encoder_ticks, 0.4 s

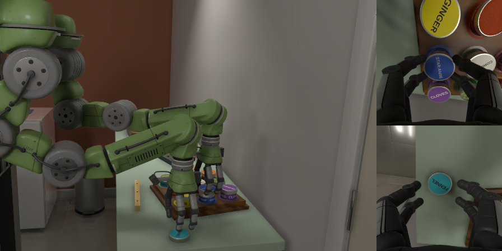R joints -6 -34 84 60 123 143 29, 438 -162 57, 0 0 -100, -18 98 0, 64, tips 18 -40 146, 18 40 147, -18 40 147, -18 -40 146. L joints -21 11 69 22 46 -128 -12, 560 16 75, 0 0 -100, -20 98 0, 44, tips 19 30 147, 18 -30 146, -18 -30 146, -18 30 146. Torso joints 719. Base. Camera 274 -1037 515, 19 96 -21, 98 -19 4
1980,1663,3008,2731,3451,3677,2378,64,18,-40,146,18,40,147,-18,40,147,-18,-40,146,1811,2178,2832,2298,2567,590,1914,44,19,30,147,18,-30,146,-18,-30,146,-18,30,146,719,0,0,2048

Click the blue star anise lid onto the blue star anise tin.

1980,1664,3008,2730,3452,3677,2379,64,18,-40,146,18,40,147,-18,40,147,-18,-40,146,1811,2176,2815,2306,2554,610,1901,29,19,21,145,18,-18,144,-18,-17,144,-18,17,143,719,0,0,2048
